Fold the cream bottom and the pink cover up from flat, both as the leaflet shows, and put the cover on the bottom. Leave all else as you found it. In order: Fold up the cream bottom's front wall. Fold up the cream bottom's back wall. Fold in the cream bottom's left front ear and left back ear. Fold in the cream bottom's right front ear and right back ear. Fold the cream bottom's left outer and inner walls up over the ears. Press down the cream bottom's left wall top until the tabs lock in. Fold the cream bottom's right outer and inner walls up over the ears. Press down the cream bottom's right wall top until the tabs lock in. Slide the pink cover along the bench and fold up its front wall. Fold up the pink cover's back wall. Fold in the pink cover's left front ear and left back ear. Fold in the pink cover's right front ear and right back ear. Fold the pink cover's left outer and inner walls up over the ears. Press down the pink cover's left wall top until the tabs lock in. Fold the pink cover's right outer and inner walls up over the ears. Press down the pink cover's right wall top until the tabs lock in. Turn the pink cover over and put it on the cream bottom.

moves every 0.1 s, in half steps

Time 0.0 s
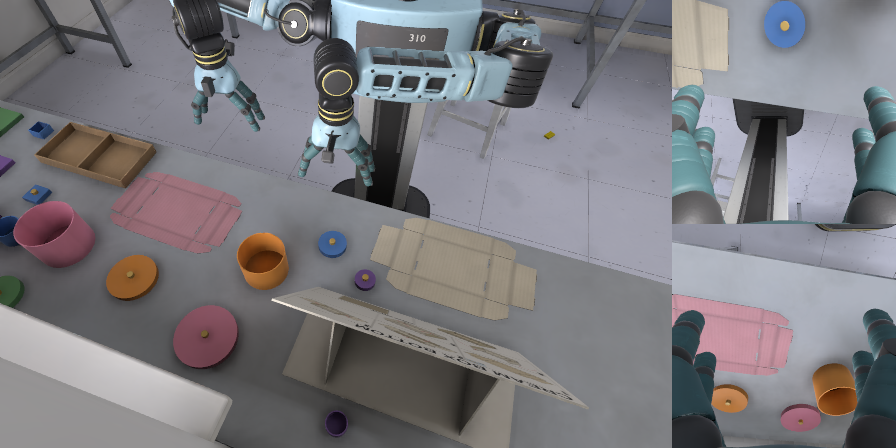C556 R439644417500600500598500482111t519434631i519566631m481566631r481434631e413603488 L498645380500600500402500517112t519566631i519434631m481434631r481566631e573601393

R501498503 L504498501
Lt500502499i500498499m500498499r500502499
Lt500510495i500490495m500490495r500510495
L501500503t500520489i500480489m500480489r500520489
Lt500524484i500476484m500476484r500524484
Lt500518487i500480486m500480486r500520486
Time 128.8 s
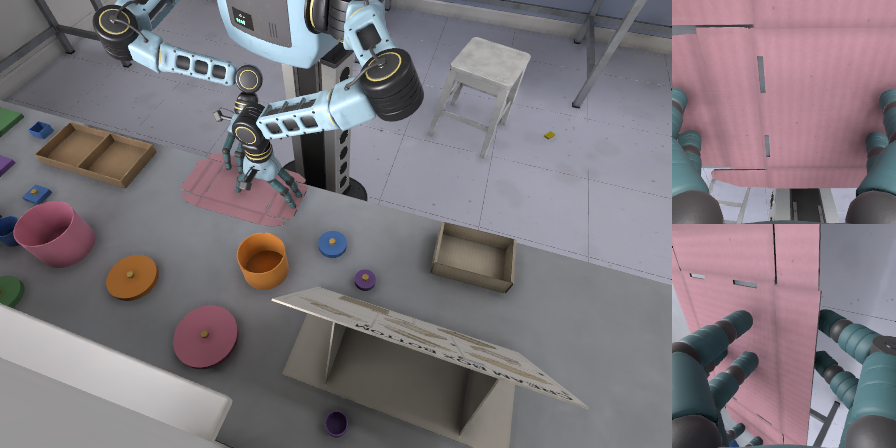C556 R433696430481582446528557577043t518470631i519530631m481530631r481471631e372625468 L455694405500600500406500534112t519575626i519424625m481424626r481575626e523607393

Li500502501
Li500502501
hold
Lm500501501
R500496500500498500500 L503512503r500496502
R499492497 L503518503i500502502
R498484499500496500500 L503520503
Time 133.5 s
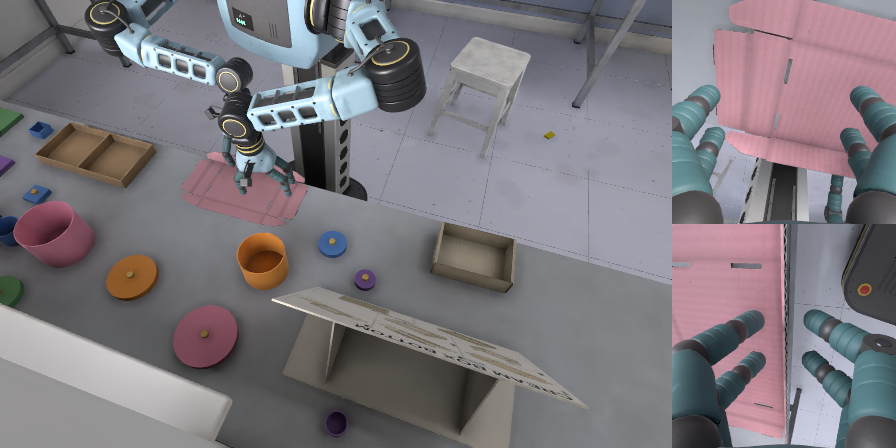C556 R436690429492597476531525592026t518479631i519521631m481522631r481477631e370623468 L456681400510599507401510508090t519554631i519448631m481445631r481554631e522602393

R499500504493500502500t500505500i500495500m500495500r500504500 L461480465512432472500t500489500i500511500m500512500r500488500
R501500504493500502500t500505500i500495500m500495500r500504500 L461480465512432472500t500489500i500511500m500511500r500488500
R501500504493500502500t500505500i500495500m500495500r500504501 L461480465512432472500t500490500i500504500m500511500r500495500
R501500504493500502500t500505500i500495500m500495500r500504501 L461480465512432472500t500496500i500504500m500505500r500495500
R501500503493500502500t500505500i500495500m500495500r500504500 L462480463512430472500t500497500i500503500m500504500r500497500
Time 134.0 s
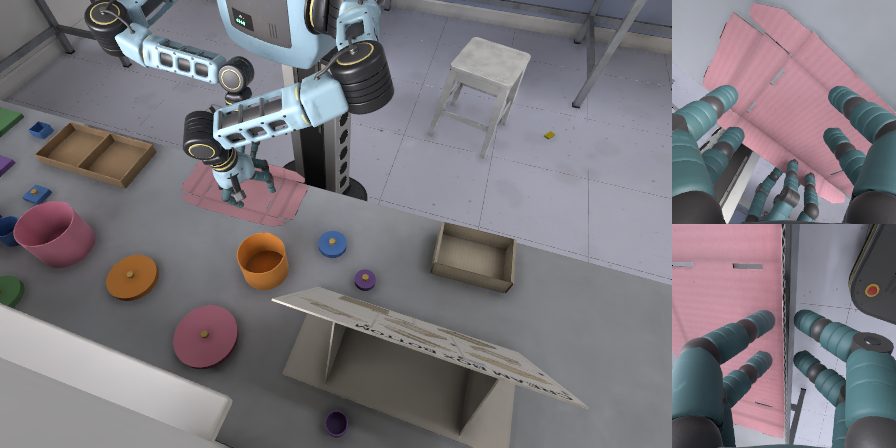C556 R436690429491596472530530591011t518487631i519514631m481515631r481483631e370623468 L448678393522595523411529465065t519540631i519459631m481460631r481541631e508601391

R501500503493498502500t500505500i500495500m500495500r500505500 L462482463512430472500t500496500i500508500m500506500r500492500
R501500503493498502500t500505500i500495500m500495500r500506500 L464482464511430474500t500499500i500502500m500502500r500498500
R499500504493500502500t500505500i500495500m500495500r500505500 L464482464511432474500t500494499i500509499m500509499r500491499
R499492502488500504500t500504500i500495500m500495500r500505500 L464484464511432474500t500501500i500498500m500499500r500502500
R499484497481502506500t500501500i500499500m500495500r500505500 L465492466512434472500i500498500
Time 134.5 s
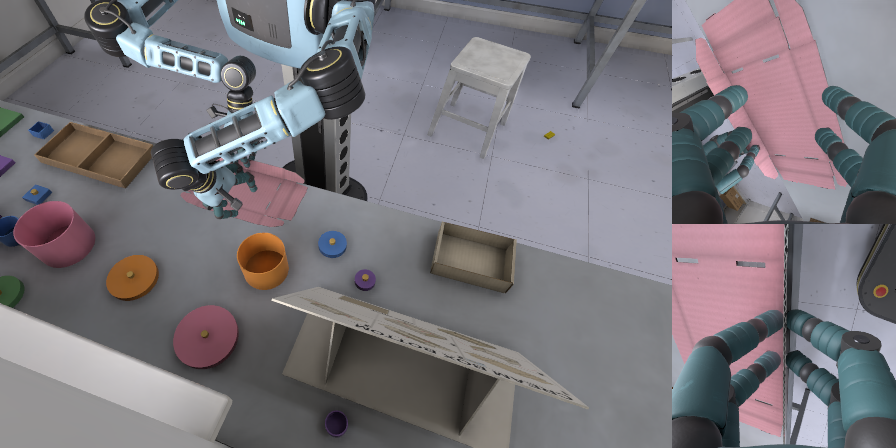C556 R436690429490594467530534589000t518493632i519509632m481508631r481490631e370622468 L441674385524588542442547434053t519535631i519466631m481466631r481534631e496605392

R498476493471502511500r500505500 L468512470511440476500t500503500i500496500
R497472490464502513500t500504498i500494497m500495498r500504498 L475534476509450480500
R497474490459502515500t500511495i500484493m500487493r500513493 L483552483507466487500
R497478490457502514500t500516492i500477488m500478487r500521488e520484486 L492562493
R499482491462502512500t500517491i500476486m500477486r500523487 L496560499
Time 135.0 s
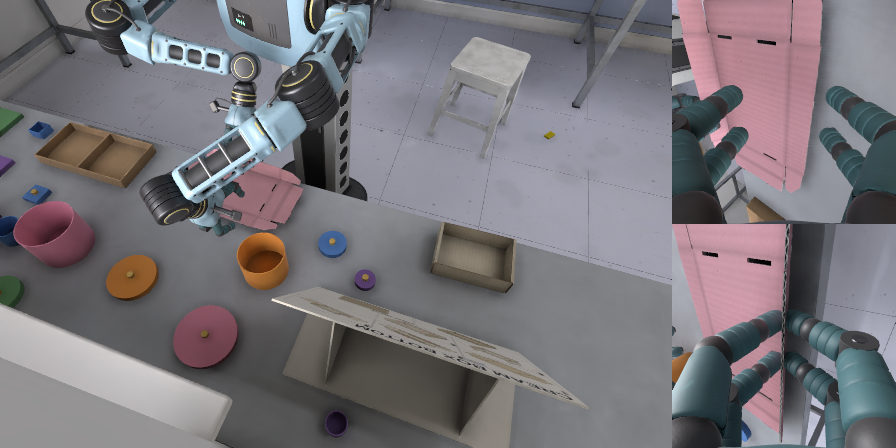C556 R435685427482583447527556579000t518494631i519507631m481506631r481493631e372620466 L437680381520582554472558424060t519538631i519462631m481462631r481538631e486613394

R499488491467502509500r500522487 L499552502498498499500
R499492496478502507500 L501534503
hold
hold
hold
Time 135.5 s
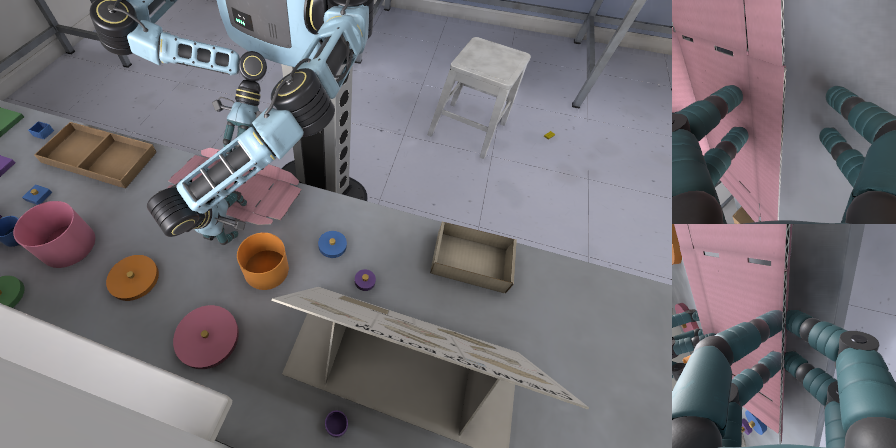C556 R435683425477574436525568569000t518495631i519507631m481505631r481493631e375619465 L436687381520582554473558423060t519538631i519462631m481462631r481538631e484617395

hold
R501500503
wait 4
L501498504
hold
hold
hold
R499510502 L496498511500504500500
R499520504 L492500516500510500500
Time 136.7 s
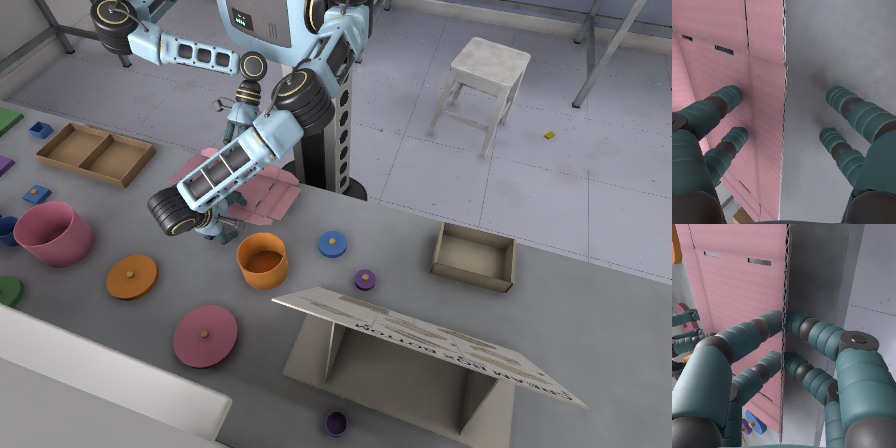C556 R435684425477573436525568569000t518495631i519507631m481505631r481493631e376619464 L436687381520582554472557423060t519538631i519462631m481462631r481538631e484616395

R501528504 L490500518
R501528504 L493500513
R501520503 L502500518
L510500525
R499504502 L515498535e531480490
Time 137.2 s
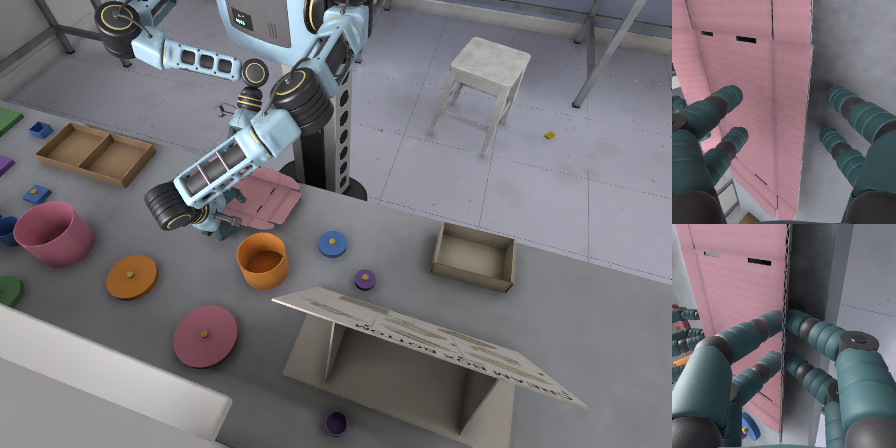C556 R435688425477573436525568569000t518495631i519507631m481505631r481493631e376622464 L436687384522582553469558424060t519538631i519462631m481462631r481538631e484616395

L516498540
R497502501505500498500 L513498534
R498504499513500494500
R497506497520500490500
R498508495525500490500
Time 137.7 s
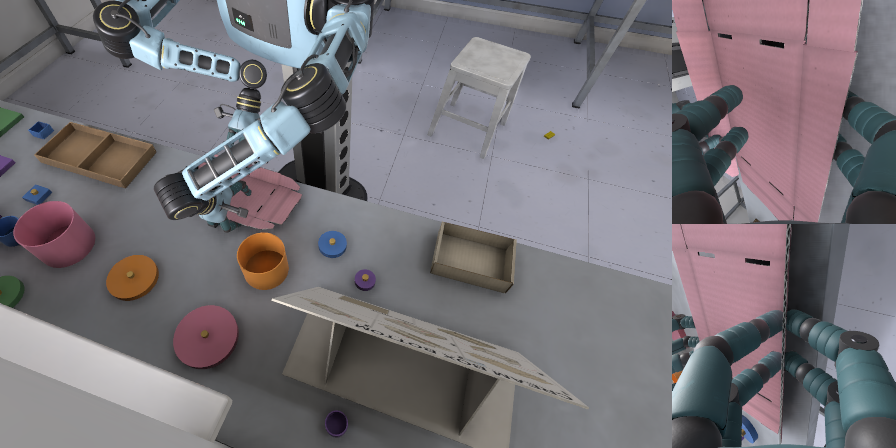C556 R435689425479577440526564573000t518495631i519507631m481505631r481493631e375622465 L438687389522582553469557424060t519538631i519462631m481462631r481538631e489613393

R498508495525500490500
R497508497522500491500
R498504499
hold
hold
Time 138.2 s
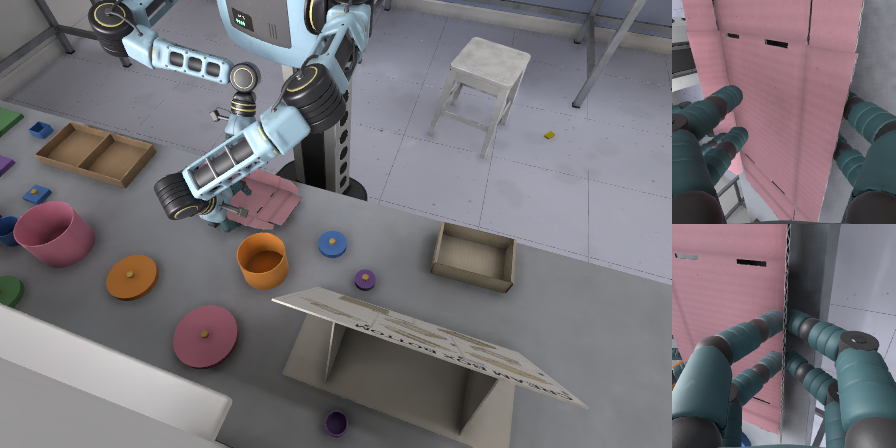C556 R435691424483585450529552580000t518495631i519507631m481505631r481493630e372622467 L438687389522582553469558424060t519538631i519462631m481462631r481538631e489613393

R500500500503500499500
hold
hold
R499500502500500500500
Rt500512494i500482491m500483490r500517491
R501498503t500504498i500494497m500494497r500506497
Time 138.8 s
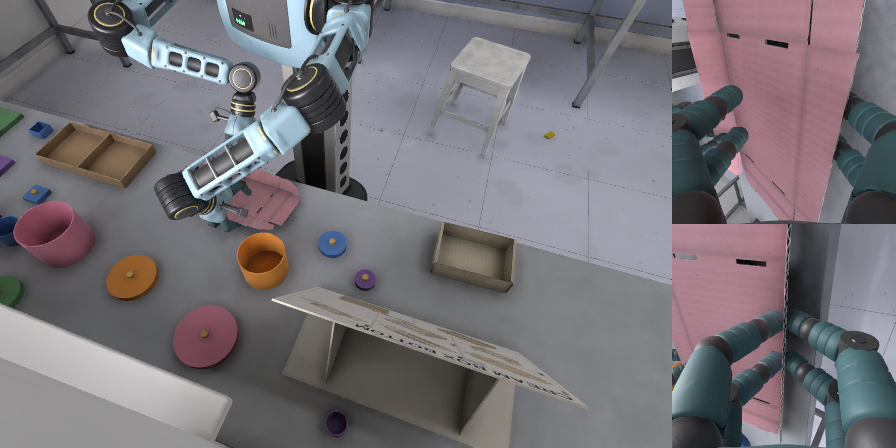C556 R435691424483586451529551581000t518495631i519507631m481506631r481493631e372622467 L438687389522582553469558424060t519538631i519462631m481462631r481538631e489613393

Rt500499500i500501500m500501500r500499500
R499496502t500497500i500503500m500503500r500497500
R499494502t500495500i500505500m500505500r500495500
R499494502503500499500t500482499i500517499m500517499r500483499
R499494502505502498500t500473500i500527500m500527500r500473500
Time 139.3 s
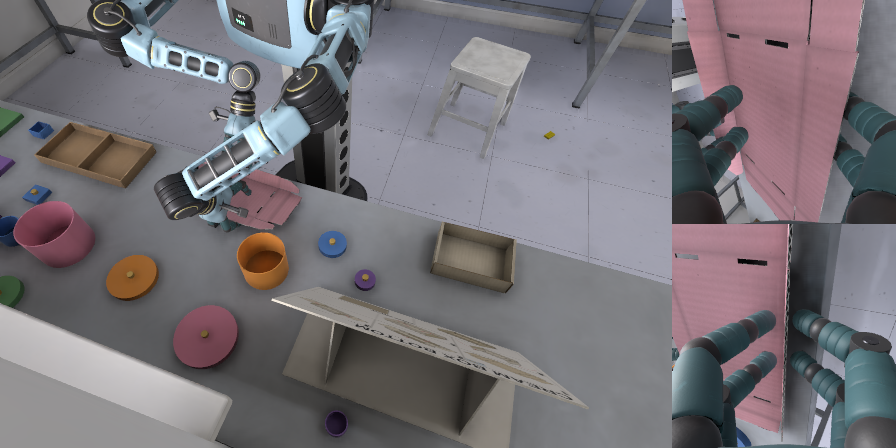C556 R435690424483586452529551581020t518482631i519518631m481517631r481482631e372622467 L438687389522582553469558424060t519538631i519462631m481462631r481538631e489613393

R499494502507502498500t500467500i500534500m500535500r500465500
R500496500508504496500t500469500i500531500m500533500r500468500
R500512500512504496500r500479500
R500532500517506493500i500511499 L499498502
R500548500519506494500e506520500 L498498499
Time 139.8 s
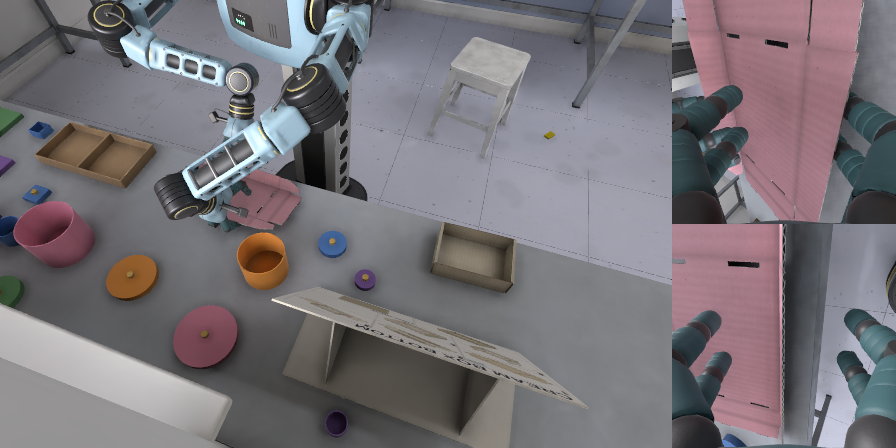C556 R435691424484589458532545583089t518447631i519552632m481552632r481448631e372623467 L438687389522582553469558424060t519538631i519462631m481462631r481538631e489613393

R500552500517506495500e509520499 L497500497
R500546500 L497500497500502500500
R499538502505502498500
R499528502
R497526501t500502501
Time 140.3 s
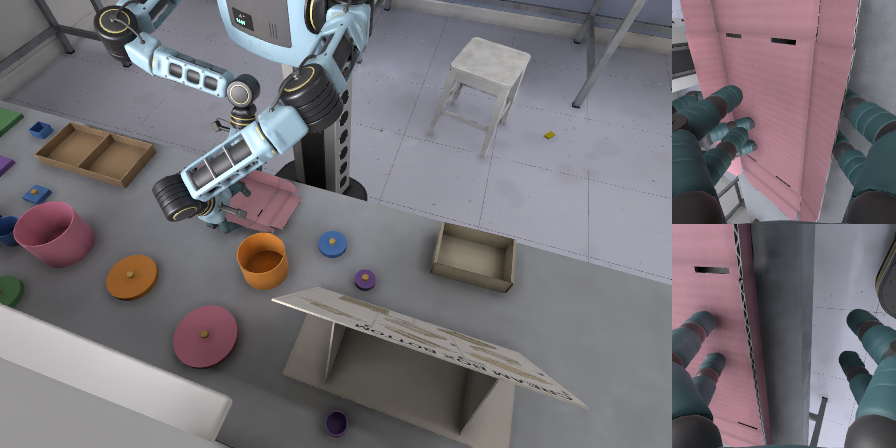C556 R435699424485592463535540585095t518442630i519554631m481554631r481442630e374625467 L437687388522582553469558425061t519540631i519462631m481462631r481540631e487614393

Rt500504501r500504501 L499494504t500498500r500497500
Rt500505502 L501490504i500502500m500502500r500498500
R498514499507500498500t500507502r500506502 L503484510t500495500i500507500m500507500r500493500
Rr500507502 L505482515t500491499i500513498m500513498r500487498
Rt500506502i500499500m500499500 L508482520t500488499i500515498m500515498r500483498
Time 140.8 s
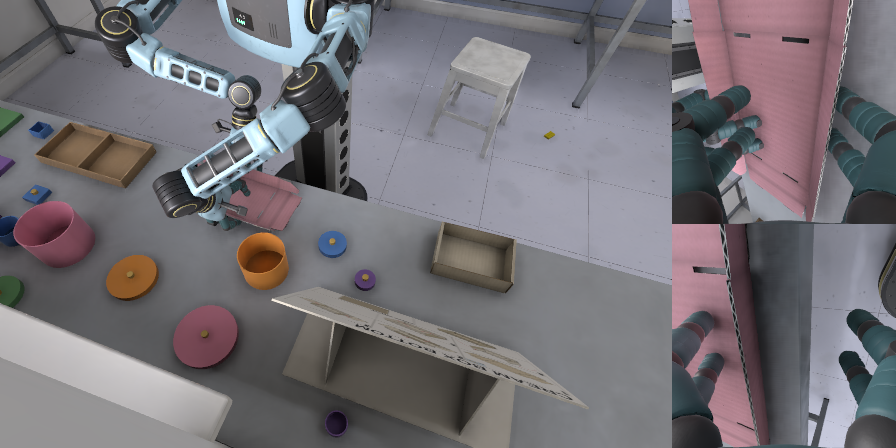C556 R435699424485591462535541584095t519442630i519554631m481554631r481442630e374626467 L438686390522582553468558425051t519538631i519470630m481471631r481538631e489613393

Rt500508502i500493501m500493501r500512502 L509484522t500492499i500507499m500507499r500488499
Rt500511502i500487501m500487501r500517502 L508488524t500492500i500503500m500503500r500489499
R496512501t500512502i500487501m500487501r500517502 L510492527t500497500i500498500m500498500r500494499
Rt500510501i500494500m500494500r500513502 L510498527t500499500i500496501m500496501r500497500
Rt500507501i500502500m500501500r500509502 L510502525t500501500i500495501m500495501r500499500
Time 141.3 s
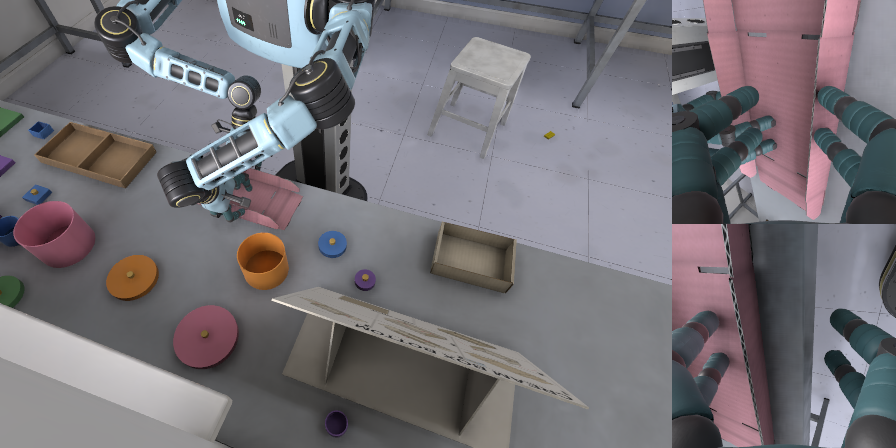C556 R435699424485591462535541584080t518445631i519542632m481542632r481446630e374626467 L439684393522582553468557424042t519532631i519474630m481474630r481533631e493610392

Rt500505501i500506500m500505500r500506502 L509506522
Rt500504501i500507500m500507500r500505502 L508508518t500504500i500492500m500492500r500501500
Rt500504501i500506499r500505501 L505508515i500493500
Rt500504501m500505499r500504501 Li500494500m500494500
Rt500504501i500503499 L500502500t500503500i500495500m500495500r500501500
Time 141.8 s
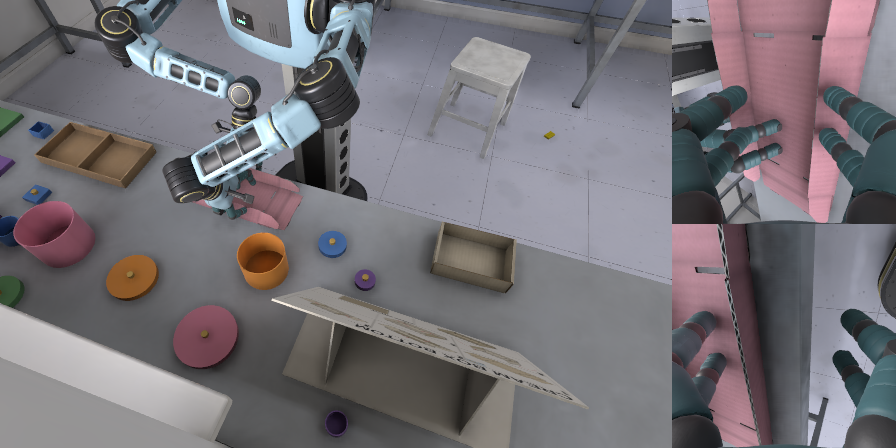C556 R435700424485591462535540585090t518443630i519549632m481549632r481444630e374626467 L440685396522582552468557424055t519536631i519466631m481466631r481537631e495610392

R497510501i500503500 L496498492t500502500
R497498501m500502499r500504501 L493496483
R496484501t500504501m500502500 L490494475r500501501
R496460501 L489488473r500502501
R497440501 L492476476498500499500
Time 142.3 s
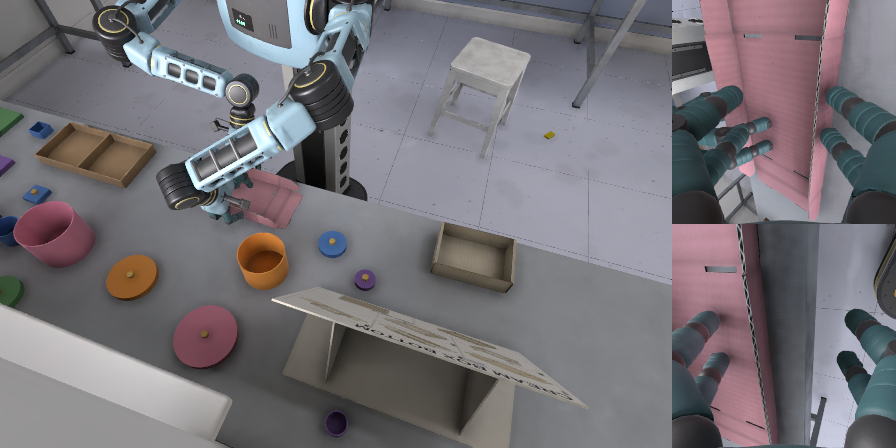C556 R434698424485592464535538585090t518446631i519552631m481552631r481446630e373625467 L439684392522582553468558425059t519538631i519463631m481463631r481538631e492611392

R501434503r500501501 L504456489486500504500
R501442504t500499500i500502499m500501499r500499500 L519440500476500508500r500499500
R501460503t500499500r500499500 L521448505478500509500
Ri500501500m500501500 L517466506485500507500
L507486505
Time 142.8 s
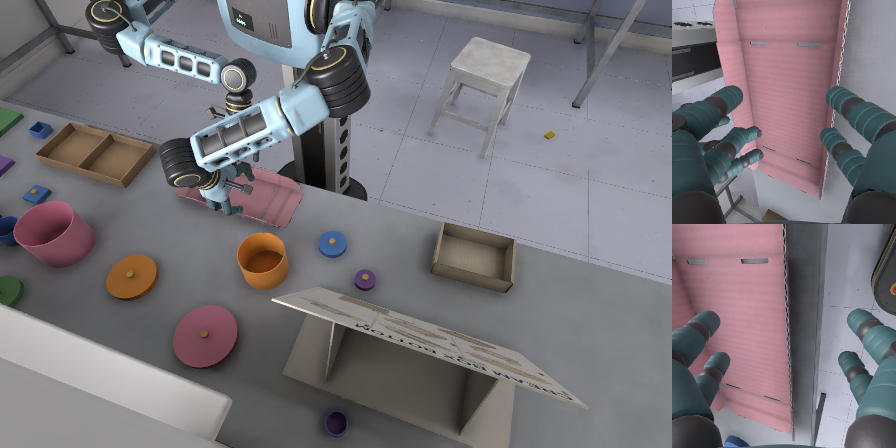C556 R435688424486593465535537586092t518446631i519554631m481553631r481446631e372621467 L441676391519588544466548419059t519538631i519462631m481463631r481538631e499603392

hold
hold
hold
R501484503t500505500i500496500m500496500r500504500 L525498507488498504500t500506501i500494501m500494501r500505500
R498470499503500499500t500505501i500494501m500494501r500507501 L552498510476498508500t500518501i500482501m500482501r500517500
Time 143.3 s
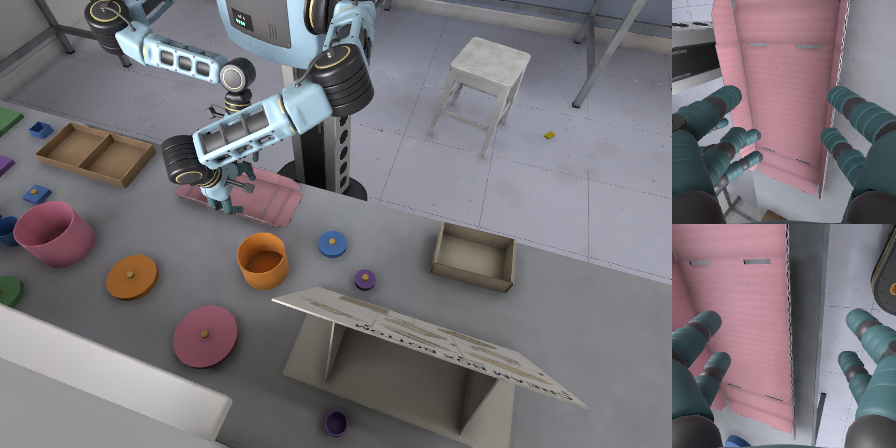C556 R434687424486593466536537586087t518448631i519552631m481552631r481448631e372620467 L443675391517590541466544417066t519542631i519460631m481460631r481541631e501603391

R487462483512498496500t500504500i500496500m500496500r500503500 L586498514459496515500t500525500i500473500m500473500r500528499
R476462466524498492500t500505501i500493501m500493501r500508501 L610496520446496519500t500533491i500464491m500464491r500536491
R464474447537496486500t500499500i500501500m500501500r500501500 L619502523441494523500t500538482i500460482m500460482r500540482
R456484438543494481500t500499500i500501500m500501500r500499500 L614510526443496524500m500470483e672518555
R457500436543494481500i500502499m500502499 L582526521457496519500e628540546
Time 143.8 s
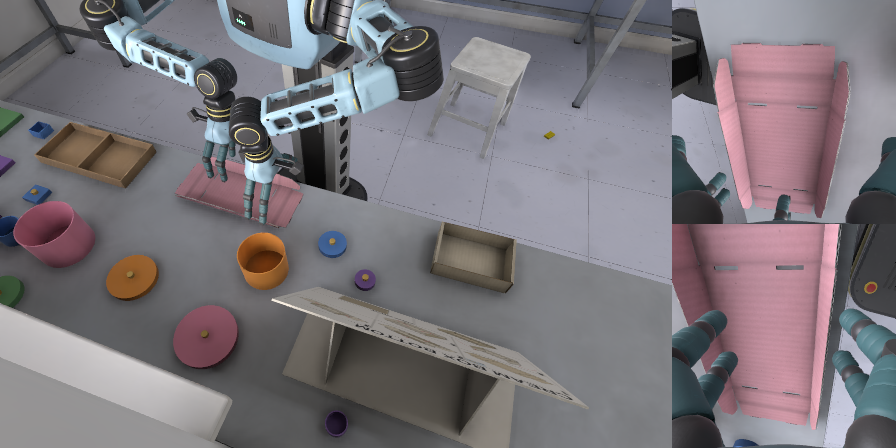C556 R429682416493599484536517592082t518451631i519549632m481549632r481452631e370618468 L463677393503600508465508407112t519590616i519412618m481411617r481589617e531598396

R459510441540494484500 L548540515e571544527
R470522458527496489500 L521552507488498504500
R481530476517498493500 L508556503
R490536492 L503558503
R496536499 L502558505
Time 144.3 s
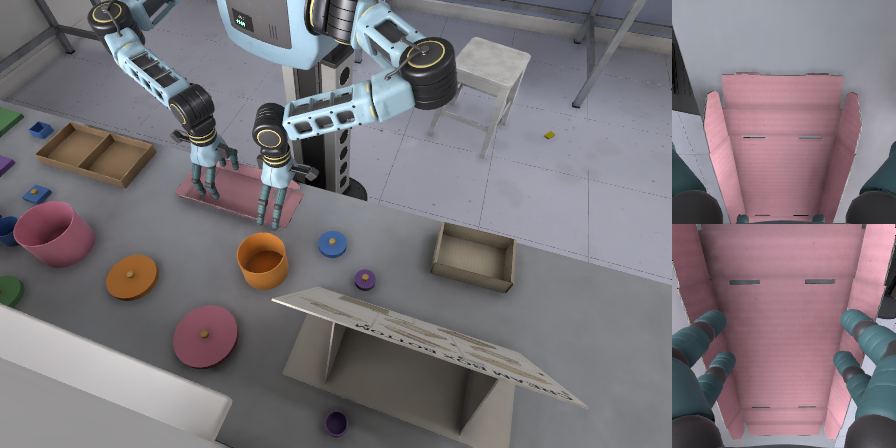C556 R425687409500600500534500594082t518450631i519549631m481549631r481451631e374622466 L467687394500600500466500406112t519592615i519409615m481408615r481591616e539605399

R499534502 L502552505
R499528502498500499500 L501542503
R499520502 L499528502
hold
hold
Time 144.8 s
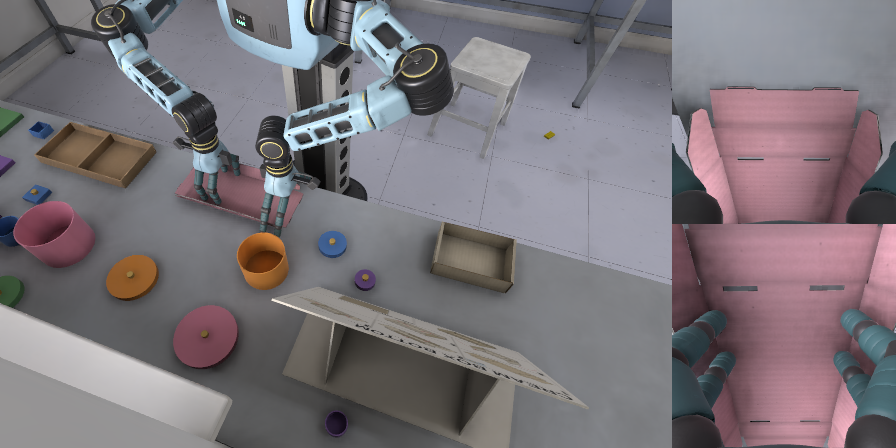C556 R425691409500600500534500594082t518450631i519549631m481549631r481451631e374624466 L467694394500600500466500406112t519592615i519409615m481408615r481591616e537607398

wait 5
R499496504 L497498501
hold
hold
L499500502
R499500502
hold
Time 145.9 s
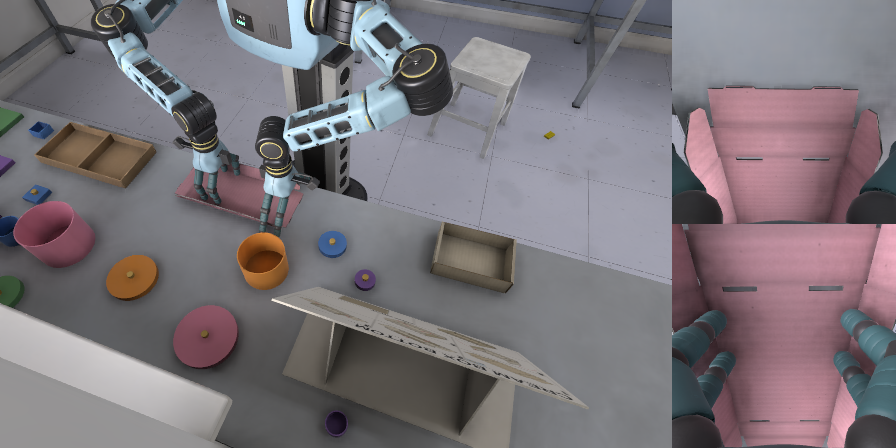C556 R425691409500600500534500594082t518450631i519549631m481549631r481451631e374624466 L467694394500600500466500406112t519592615i519409615m481408615r481591616e537607398

hold
R499508502 L499496502t500487508i500513508m500513508r500487508
R499516502 L499494504
R499522502 L497490503t500487508i500513508m500513508r500487508
R499524502 L497490503t500489507i500511507m500498499r500502498
